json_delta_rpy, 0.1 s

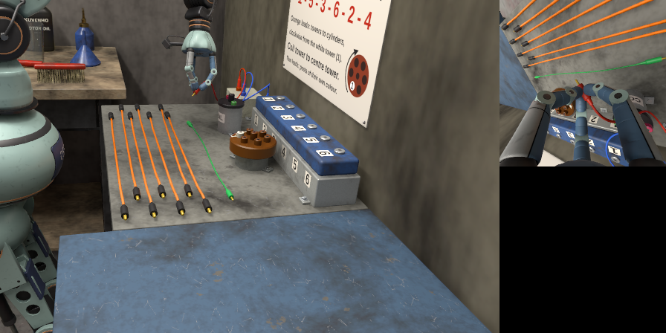R 474 102 162, -8 -43 -90, 70 61 -36, 6, tips 0 -9 145, 12 3 146, -12 4 146. Base. Camera 192 -1217 552, 30 86 -42, 95 -29 8

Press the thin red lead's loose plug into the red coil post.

{"arm": {"position": {"x": 2.6, "y": 5.2, "z": 5.2}, "rotation": {"roll": 1.8, "pitch": -3.3, "yaw": -1.8}, "grip": 0.00}}
